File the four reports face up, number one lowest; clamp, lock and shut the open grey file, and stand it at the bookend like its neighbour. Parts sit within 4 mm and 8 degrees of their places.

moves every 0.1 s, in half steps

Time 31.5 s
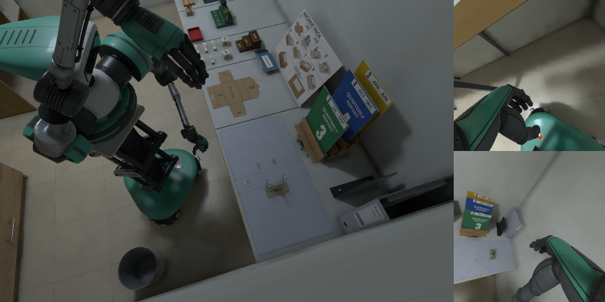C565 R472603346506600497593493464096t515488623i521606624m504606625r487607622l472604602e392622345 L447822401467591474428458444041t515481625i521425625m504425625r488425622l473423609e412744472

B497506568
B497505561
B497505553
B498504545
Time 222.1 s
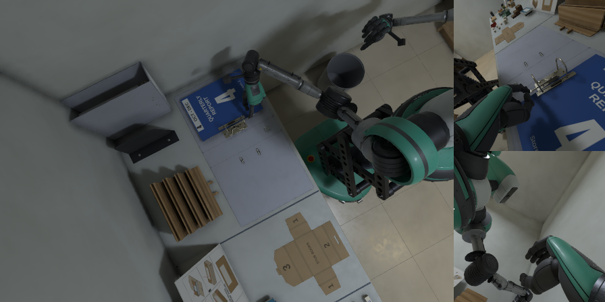C583 R629749381426500432500400500031t515524624i521570625m504570625r488570621l473572609e729731397 L521793337481598505453486587000t533422595i529390621m505460564r490462559l478463555e596748325

L498462498e506476522
L494438496e506464530
L486430490e498458530
L464448478
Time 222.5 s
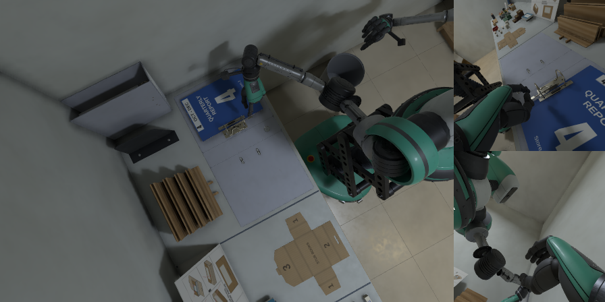C583 R630749381426500432500400500031t515524624i521570625m504570625r488570621l473572609e729731397 L519780336481598506454486587000t533422595i529390621m505460564r490462559l478463555e596741331

L444478466
L444512466e446508470
L462536476e458524462
L488548490500500500500e480528468
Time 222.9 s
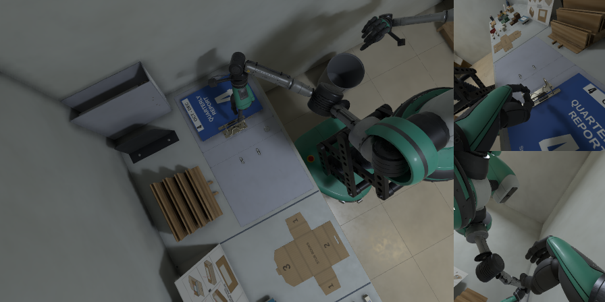C583 R629750381426500432500400500031t515524624i521570625m504570625r488570621l473572609e729731397 L509784330481598505453486587000t533422595i529390621m505460564r490462559l478463555e587742326

L508546504e500526480
L524528512
L534510518
L538500520
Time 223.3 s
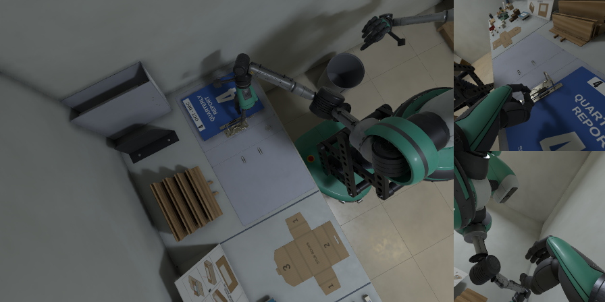C583 R629749381426500432500400500031t515524624i521570625m504570625r488570621l473572609e729731397 L514789333481598506454486587000t533422595i530390621m505460564r490462559l478463555e589746324

L542500522e538500518
L540498522i498500500e538496520
L540498522e536496518
L540500520i497501501e536498516
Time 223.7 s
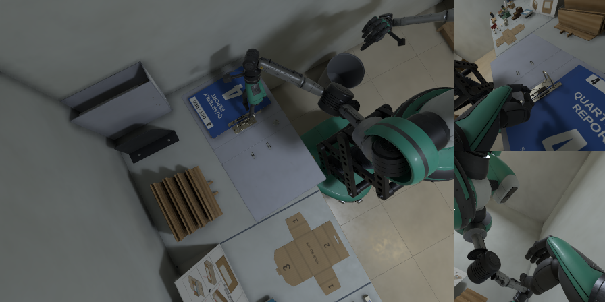C583 R629750381426500432500400500031t515524624i521570625m504570625r488570621l473572609e729731397 L522789337481598506454486588000t533422595i530390621m505460564r490462559l478463555e597746327

L536498518e532496514
L518484510e518490514
L502466500e504480518
L494438496e502462528
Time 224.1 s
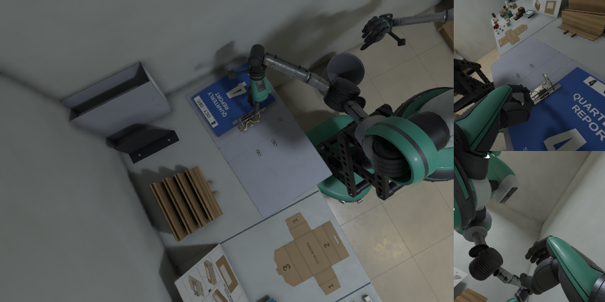C583 R630750381426500432500400500031t515524624i521570625m504570625r488570621l473572609e729731397 L526784339481598506454486587000t533422595i528391622m505460564r490462559l478463555e602744330

L494418496i501500500e504448536
L498424498e504450530
L500446498e502462520
L500472500e502478510
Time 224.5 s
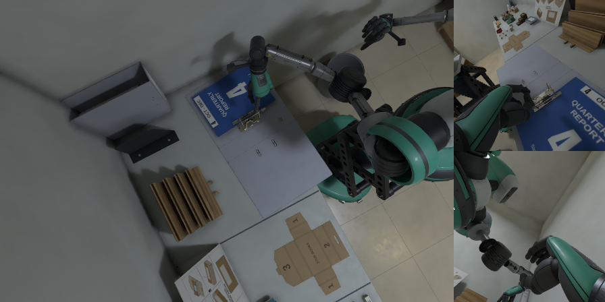C583 R630749381426500432500400500031t515524624i521570625m504570625r488570621l473572609e729731397 L525770339481598506453486587000t533422595i529391622m505460564r490462559l478463555e603734337

hold
L498500500
hold
L500498500
Lt499506508i499500500m500501504r500501501
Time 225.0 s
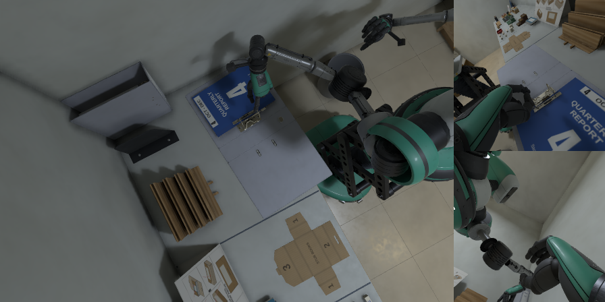C583 R629750381426500432500400500031t515524624i521570625m504570625r488570621l473572609e729731397 L525770339482598506453486587000t533422595i529391622m505460564r490462559l478463555e602733337

Lt497527523i497501501m500501521r500503514l501502505
Lt490562532i494503502m499474553r498491545l501502527
Lt486573523i494503502m499441556r497453561l498479550
Lt485566506m499441538r496436549l493440545
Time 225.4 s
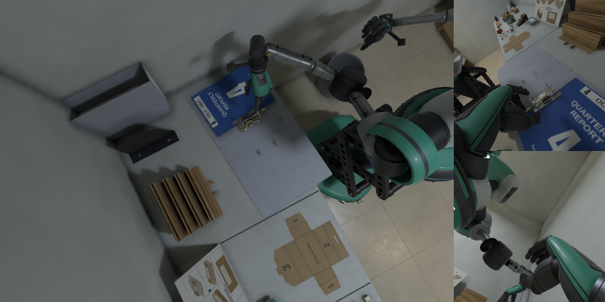C583 R629749381426500432500400500031t515524624i521570625m504570625r488570621l473572609e729731397 L525770339481598506453486587042t525473627i523392623m505441615r489456603l479465582e602733337

Lt490539496i498502501m499460511r497445520l493436523
Lm500480500r501472501l497452498
Lr501485497l500483494
Ll501494497
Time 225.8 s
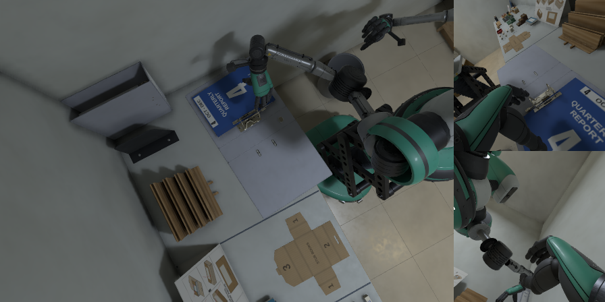C583 R629749381426500432500400500031t515524624i521570625m504570625r488570621l473572609e729731397 L525770339481598506453486587096t516512623i521394624m504396626r487399623l472399604e602733337

Rt500498501i500502501m500501500 Lr500494499
Rt500490502i500512502m500507501r500503501 Ll500499500
Rt500477502i500524502m500519502r500513502l499507501
Rt500470499i500528499m500530500r500521502l499517499 Ll500499500
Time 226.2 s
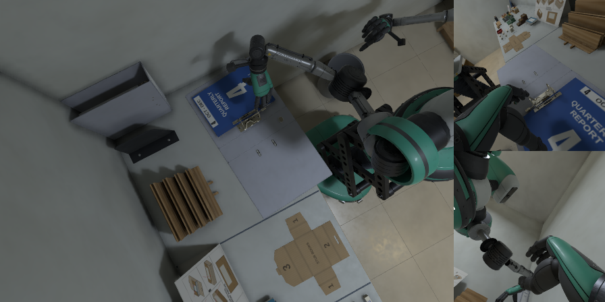C583 R629750381426500432500400500050t515515626i521582628m504577627r488574622l473574609e729731397 L525770339481598506453486587096t515512623i521394624m504394626r487393622l472397603e602733337

Rt500473497i500524497m500529499r500525500l499526495 Ll499498499
Rm500519498r500524498l500524493
Rr500516498l500516494
Rr500509499
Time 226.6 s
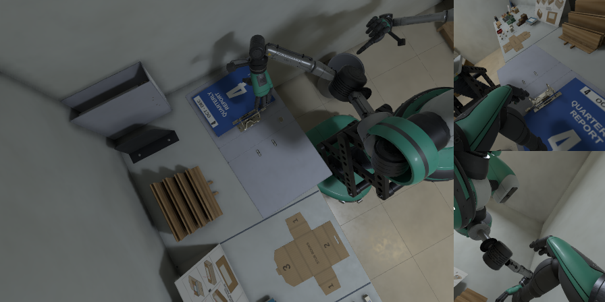C583 R629749381426500432500400500096t515489623i521605624m504605626r487604622l472602603e729731397 L525770339481598506453486587096t515512623i521394624m504394626r487393622l472396602e602733337

hold
B499500501
B496502511
B489504527
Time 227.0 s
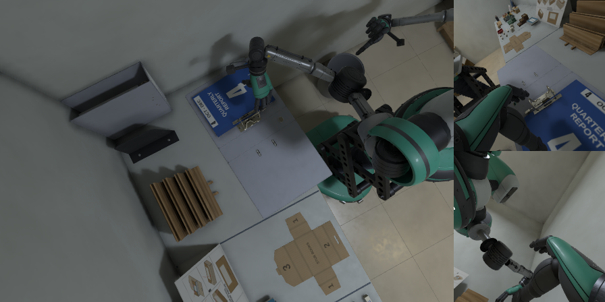C583 R628750379428500431500400500096t515488623i521605624m504606625r487607622l472604602e728731397 L524770335481598505451487586096t515512623i521394624m504394626r487393622l472395602e602733336

B482506543
B476507556
B472508564
B471508566
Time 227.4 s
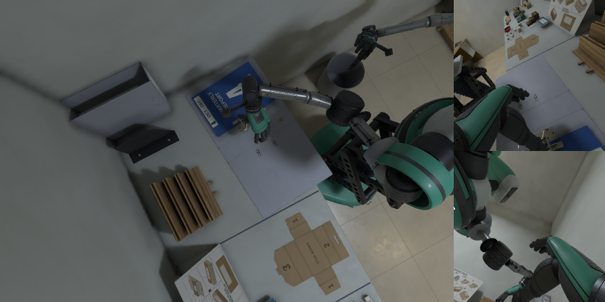C583 R618749360441500420500400500096t515488623i521605624m504606625r487607622l472604602e715731396 L523770299481598502438486577096t515512623i521394624m504394626r487393622l472395602e600733315

B473508563
B477506555
B483505542
B490503525
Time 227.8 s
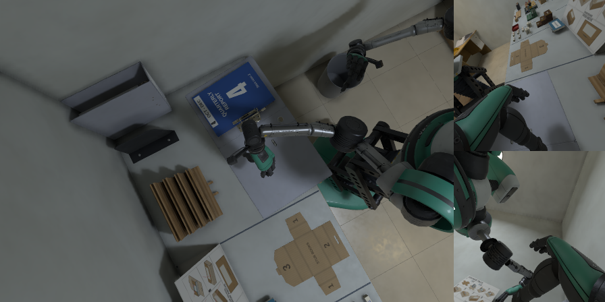C583 R612749342453500412500400500096t515488623i521605624m504606625r487607622l472604602e701731392 L528770268481598500427486567096t515512623i521394624m504394626r487393622l472395602e601733294

hold
hold
hold
hold
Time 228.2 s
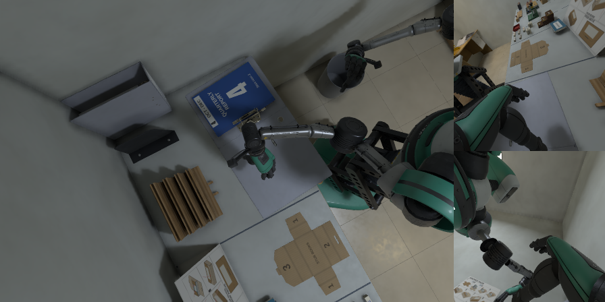C583 R612750343454500411500400500096t515488623i521605624m504606625r487607622l472604602e700731392 L527770268481598499427486566096t515512623i521394624m504394626r487393622l472395602e601733292

hold
hold
hold
hold
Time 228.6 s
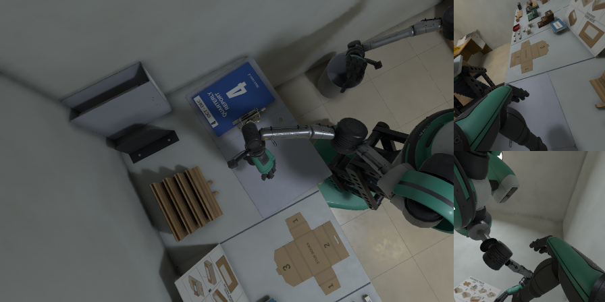C583 R612749342454500411500400500096t515488623i521605624m504606625r487607622l472604602e700731392 L528770268481598499427486566096t515512623i521394624m504394626r487393622l472395602e601733292

hold
hold
hold
hold
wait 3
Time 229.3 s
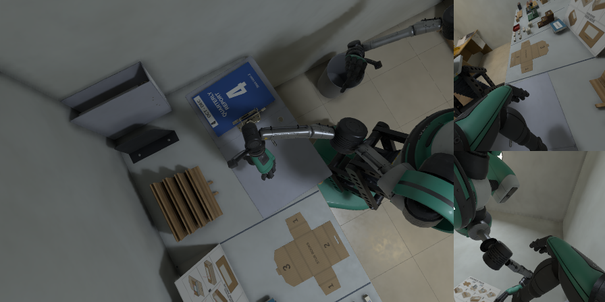C583 R612750342454500411500400500096t515488623i521605624m504606625r487607622l472604602e700731392 L528770268481598499427486566096t515512623i521394624m504394626r487393622l472395602e601733292

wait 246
L498500498500500502500
L492504492502498506500
L486506484502496510500e496512490
L480508476504496512500e494520484
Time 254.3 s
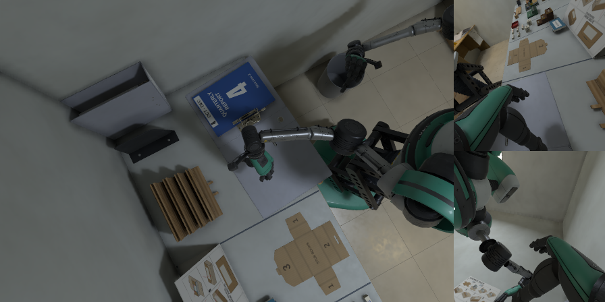C583 R612749343454500411500400500096t515488623i521605624m504606625r487607622l472604602e700731392 L525771265476597500426482565096t515512623i521394624m504394626r487393622l472395602e601734291

L474510472504494518500e494524480
L468510468506494522500e494526478
L462508462506494526500e494530472
L456504458506492532500e494536468
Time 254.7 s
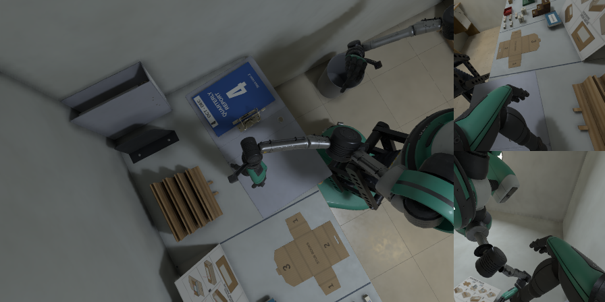C583 R612750343454500411500400500096t515488623i521605624m504606625r487607622l472604602e700731392 L517773258459591502428467561096t515512623i521394624m504394626r487393622l472395602e599740286

L450498454508492536500e494540462
L448492454508496540500e496542456
L444482458508498544500e500544450
L442470462508500548500e502546446
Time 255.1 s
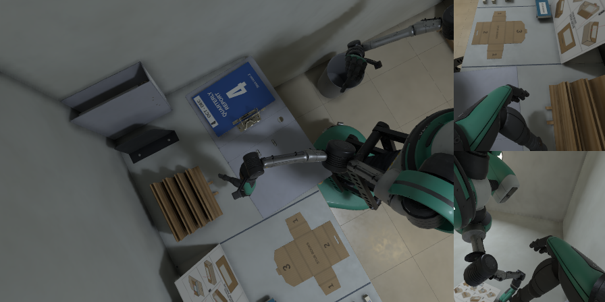C583 R612749343454500411500400500096t515488623i521605624m504606625r487607622l472604602e700731392 L504770249433575504440443556096t515512623i521394624m504394626r487393622l472395602e598748277

L444460470510504552500e504548440
L446448484512510554500e508548432
L450438500512516556500e510546426
L458428522514522556500e510544420
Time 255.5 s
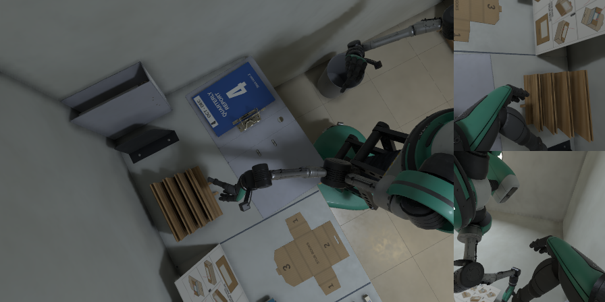C583 R612750342454500411500400500096t515488623i521605624m504606625r487607622l472604602e700731392 L492757247411542516472421554096t515512623i521394624m504394626r487393622l472395602e599758263

L468420546514532554500e510538412
L480412574512546554500e510530404
L493404604506558556500e507520396
L507400630494572558500e495506388
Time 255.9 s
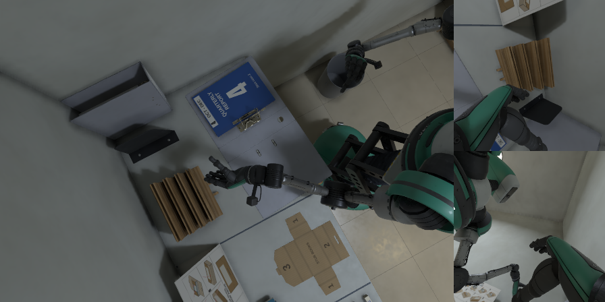C583 R612749342454500411500400500096t515488623i521605624m504606625r487607622l472604602e700731392 L488735267413504549524416549096t515512623i521395624m504394626r487393622l472395602e600764243

L515404640480578560500e479488388
L519416632466574564500e467468394
L521430612456566568500e461452400
L520444588450558570500e458440406
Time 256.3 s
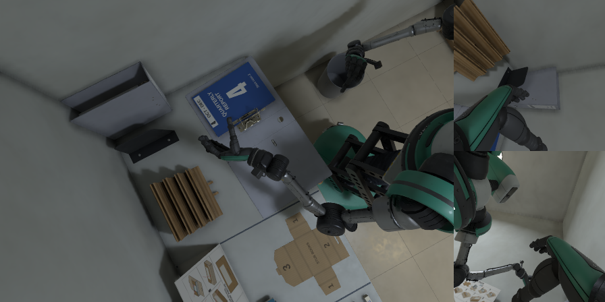C583 R612749343454500411500400500096t515488623i521605624m504606625r487607622l472604602e700731392 L493718295452491587580454540096t515512623i521395624m504394626r487393622l472395602e594758222

L520462566448550572500e458430412
L518476544450544570500
L516488524452538568500
L512496504456530566500
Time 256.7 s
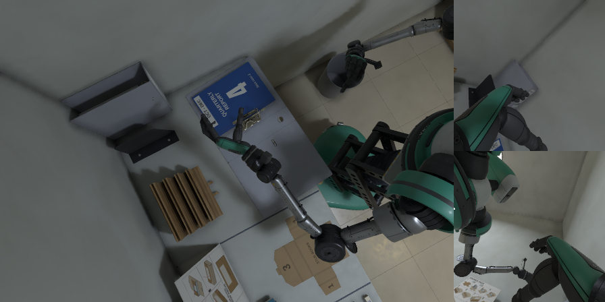C583 R612750342454500411500400500096t515488623i521605624m504606625r487607622l472604602e700731392 L499714305481509598598511518096t515512623i521395624m504394626r487393622l472395602e586743205

L508500484460524564500
L502502466464520560500
L496500450468514558500
L492496438472508556500e504416454
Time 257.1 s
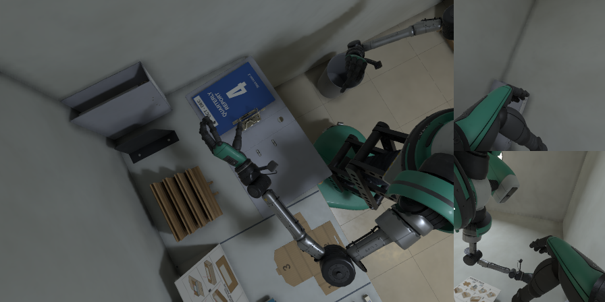C583 R612750342454500411500400500096t515488623i521605624m504606625r487607622l472604602e700731392 L499716297486527595584554497096t515512623i521395624m504394626r487393622l472395602e584724192

L490492430474506552500e508412458
L486482420476500550500e512414464
L488478418480498548500e516422470
L488472416482496546500
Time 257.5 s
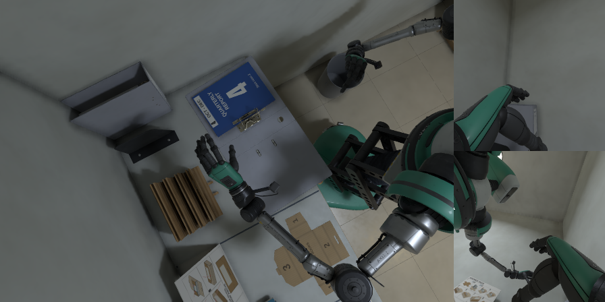C583 R612750342454500411500400500096t515488623i521605624m504606625r487607622l472604602e700731392 L496713280475536590560579486096t515512623i521395624m504394626r487393622l472395602e586706184

L490466416484496544500
L494464420486494540500
L494462424488492536500
L496462432488492534500
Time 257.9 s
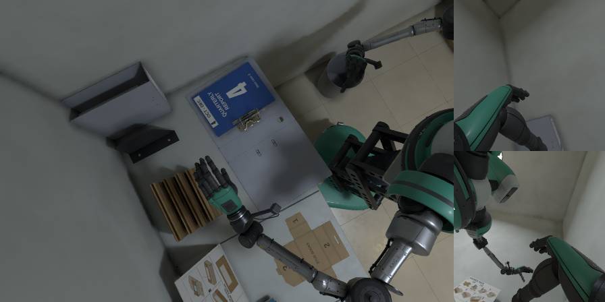C583 R612749342454500411500400500096t515488623i521605624m504606625r487607622l472604602e700731392 L494705263460535584536591479096t515512623i521395624m504394626r487393622l472395602e591692181

L500464440490494530500
L500468450492494524500
L500472460494494520500
L502478468496496516500
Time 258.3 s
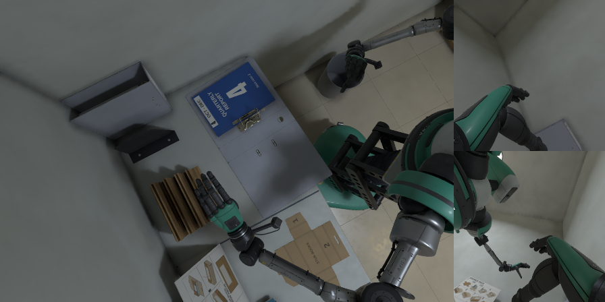C583 R612749342454500411500400500096t515488623i521605624m504606625r487607622l472604602e700731392 L493699254451532581521595475096t515512623i521395624m504394626r487393622l472395602e594686179

L502486478496498510500
L500492490
L500498498500500502500
hold
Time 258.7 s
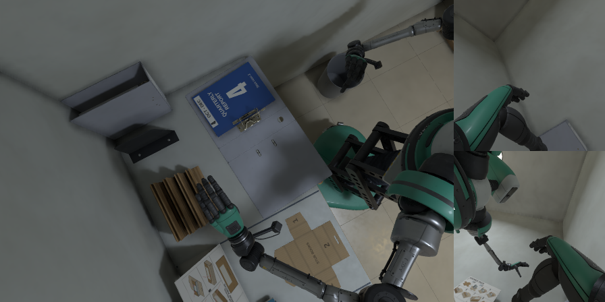C583 R612749342454500411500400500096t515488623i521605624m504606625r487607622l472604602e700731392 L493697251448531580516595474096t515512623i521395624m504394626r487393622l472395602e595684179

hold
hold
hold
hold
L500498502
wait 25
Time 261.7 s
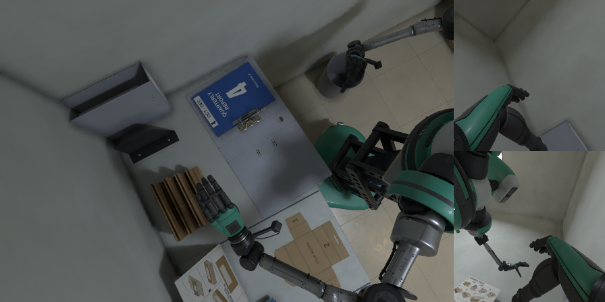C583 R612749342454500411500400500096t515488623i521605624m504606625r487607622l472604602e700731392 L493697251448531580516595474096t515512623i521395624m504394626r487393622l472395602e595685179

R492510488t500507501i500494501m500497500r500497500l500498501
R484522476t500513501i500488501m500492500r500492500l500494503
R474536462t500516501i500485501m500488500r500489500l500492504
R466544452t500513500i500488500m500488500r500489500
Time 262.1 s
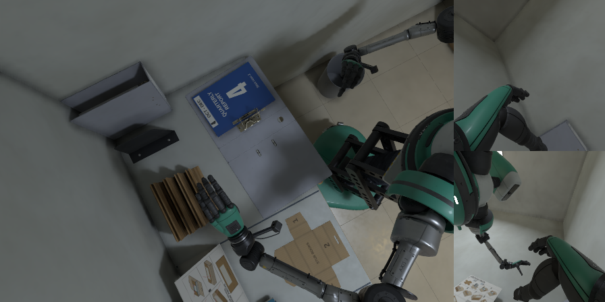C583 R609754338454500411500400500082t515500624i521594626m504599625r487599622l472599605e696734390 L493697251448531580516595474096t515512623i521395624m504394626r487393622l472395602e595685179

R464548446t500513500i500489500m500488500r500489500l501495502 L500500500
R464548446500500500500t500514500i500489500m500488500r500489500l501493503
R464550444t500516500i500489500m500488500r500489500l500488503e444530464
R462550444t500513500i500488500m500488500r500489500l500484502e438522464
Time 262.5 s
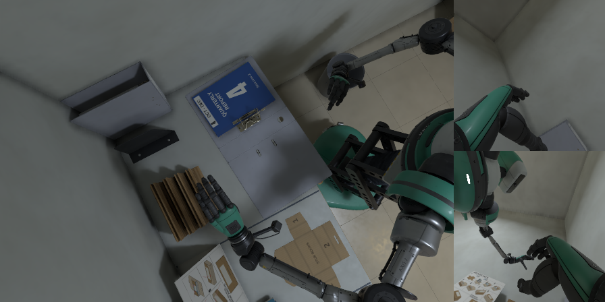C583 R601765326454500411500400500051t515516624i521580626m504584625r487586622l473590609e685742383 L493697251448531580516595474096t515512623i521395624m504394626r487393622l472395602e595685179

R462548446t500509500i500488500m500488500r500488500l500487500e442524458
R464546448t500507500i500492500m500488500r500488500l500490499
R472538458500500500500t500501500i500494500m500495500r500488500l500490500
R480528470t500502500m500495500r500494500l500494500e468514468
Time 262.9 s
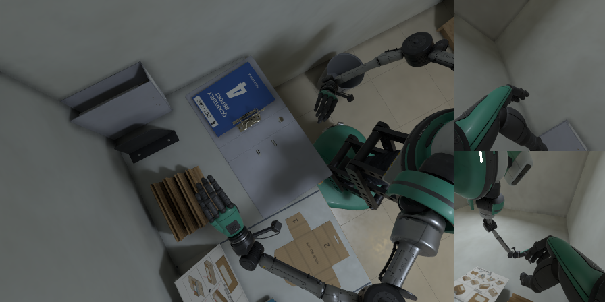C583 R593774315454499411500400501029t515526624i521569626m504570625r487571622l473574609e674748373 L493697251448531580516595474096t515512623i521395624m504394626r487393622l472395602e595684179

R490514484t500502499i500496499m500499499r500496500l500495500e480502486
Rt501514497i500492498m500496499
Rt500501500i500499500m500499500
Rt501508498i500496499m500497500
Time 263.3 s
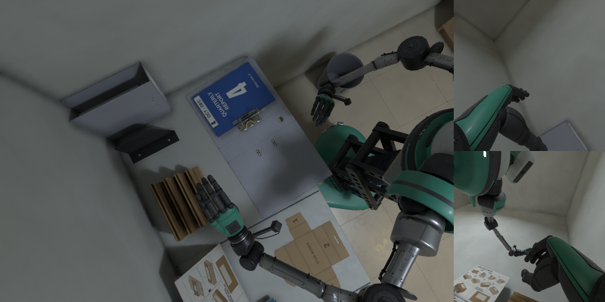C583 R592776313454500411500400500016t516533623i521562624m504567625r487567622l473569609e671748371 L493697251448531580516595474096t515512623i521395624m504394626r487393622l472395602e595685179

Rt499494502i500504501m500499501
hold
R500504500 L500504500
R500516500e506524498 L500518502e500516500
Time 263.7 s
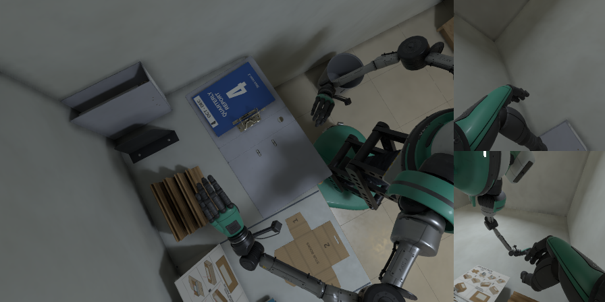C583 R592776313454500411500400500023t515528625i521566625m504566626r488567622l473569609e671748371 L493697251448531580516595474096t515512623i521395624m504394626r487393622l472395602e595685179

R500532500t500499500e512548502 L498534502500500498500e498534500
R500548502500500498500e512562504 L498550502e498546502
R498554502e506562500 L498554502e498546502
R500550500e504556502 L498548502e498542502
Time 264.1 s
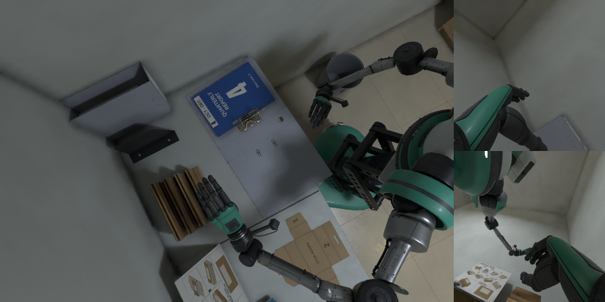C583 R592786313454500411499400500024t515527625i521566625m504566626r488567622l473569609e673760371 L493707252449531580517595474096t515512623i521395624m504394626r487393622l472395602e595693179

R500542500e504552508 L500540500e498536504
R500536500e506550512 L502536498498500500500e500534504
R502538500e506552512 L502538500e500534504
R500538502e506552512 L500538500500500500500e500536504
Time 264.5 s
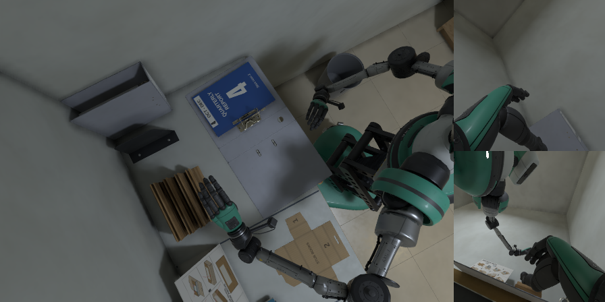C583 R592795313454500411499400500024t515527625i521566625m504566626r488567622l473569609e674771373 L493716251449532580518595473096t515512623i521395624m504394626r487393622l472395602e594701180

R500538500e506552512 L500538500e500536504
R500536500e506550514 L502534498e502536504
R500528500e506544520 L504524498e504532504
R500512500500500502500e504530520 L504510498502500502500e506524502
